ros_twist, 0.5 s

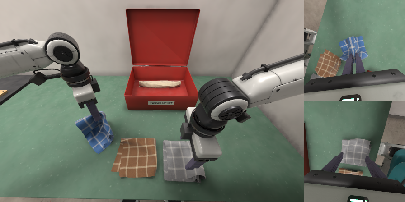R 288 -123 883, 0 0 -100, -100 2 0, 90. L 408 225 923, -4 5 -100, 84 55 -1, 10. Base. Head 0 46. Camera 151 0 1278, 70 0 -72, 0 -100 0

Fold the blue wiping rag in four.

right_twist: {linear: {x: 0.000, y: 0.000, z: 0.000}, angular: {x: 0.00, y: 0.00, z: 0.00}}
right_gripper: {position: 0.090}
left_twist: {linear: {x: 0.015, y: -0.037, z: -0.032}, angular: {x: 0.17, y: 0.13, z: 0.16}}
left_gripper: {position: 0.006}
cmd_vel: {linear: {x: 0.000, y: 0.000}, angular: {z: 0.000}}
head: {pan: 0.00, tilt: 0.00}
